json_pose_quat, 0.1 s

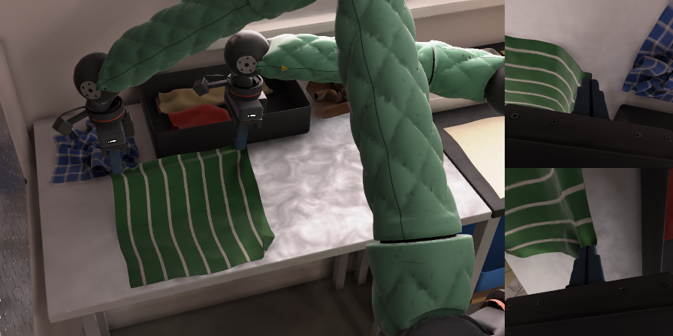R 677 453 109, -3 9 -100, 98 21 -1, 2. L 624 702 109, 0 -1 -100, 98 21 0, 2. Camera -356 519 943, 75 -7 -66, -9 -100 0
{"right": {"position": [0.677, 0.453, 0.109], "rotation": [0.037, -0.629, -0.776, -0.025], "gripper": 0.002}, "left": {"position": [0.624, 0.702, 0.109], "rotation": [0.003, 0.629, 0.777, -0.003], "gripper": 0.002}}

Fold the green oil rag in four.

{"right": {"position": [0.688, 0.455, 0.108], "rotation": [0.034, -0.629, -0.776, -0.027]}, "left": {"position": [0.636, 0.704, 0.109], "rotation": [0.003, 0.630, 0.777, -0.001]}}
